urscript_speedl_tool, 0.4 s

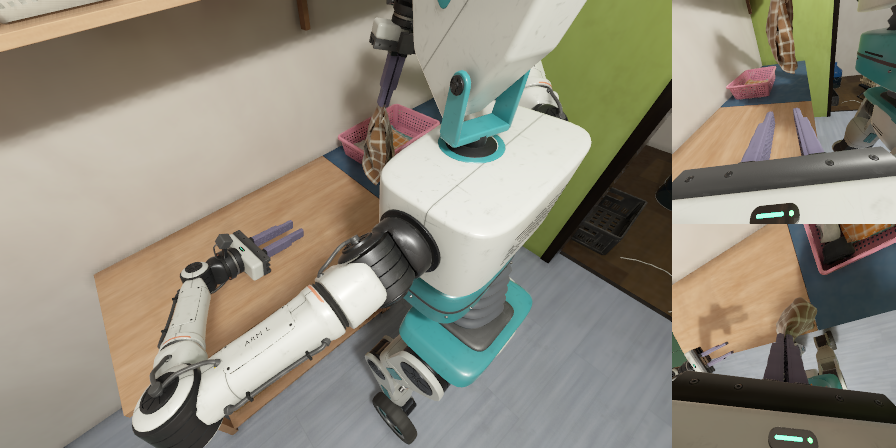R 87 372 730, -25 97 -3, 96 25 15, 3. L -166 595 512, 68 24 69, 71 0 -70, 33. Base. Camera 773, -7 75 66, 100 9 0

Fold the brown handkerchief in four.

speedl(in_tool([-0.014, -0.029, 0.008, -0.03, 0.00, 0.00]), a=5) # right
rq_move(244) # right
speedl(in_tool([0.000, 0.000, 0.000, 0.00, 0.00, 0.00]), a=5) # left
rq_move(189) # left
set_base([0.000, 0.000, 0.000])
